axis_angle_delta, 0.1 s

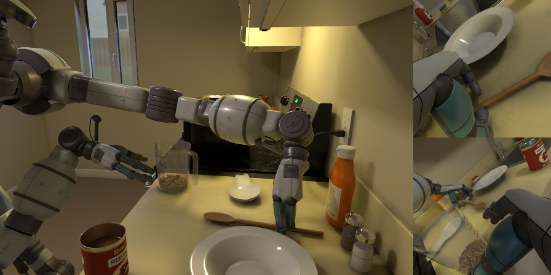R 502 79 76, 82 42 -39, 46 -89 0, 119, tips 21 -14 152, 30 130 154, 6 130 154. L 917 -102 5, 0 0 -100, 12 99 0, 16, tips 24 -33 133, 25 -84 136, 8 -54 93. Camera 820 -719 393, -14 96 -26, 99 15 0

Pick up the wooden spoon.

right position: 0.0 0.0 0.0; thumb: 0.0 0.0 0.0; index: 0.0 0.0 0.0; middle: 0.0 0.0 0.0
left position: 0.0 0.1 -0.2; thumb: 0.0 0.0 0.0; index: 0.0 0.0 0.0; middle: 0.0 0.0 0.0
